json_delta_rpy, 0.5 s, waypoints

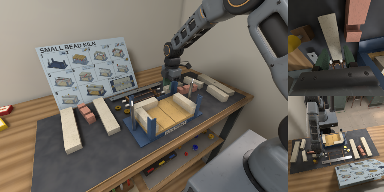R 561 -77 54, 0 0 -100, -100 4 0, 42. Base. Camera 109 360 410, 70 -43 -57, -53 -85 -1

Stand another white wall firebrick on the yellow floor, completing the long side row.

{"arm": {"position": {"x": 0.2, "y": -0.8, "z": -2.7}, "rotation": {"roll": 0.0, "pitch": -0.5, "yaw": 0.0}, "grip": 0.16}}
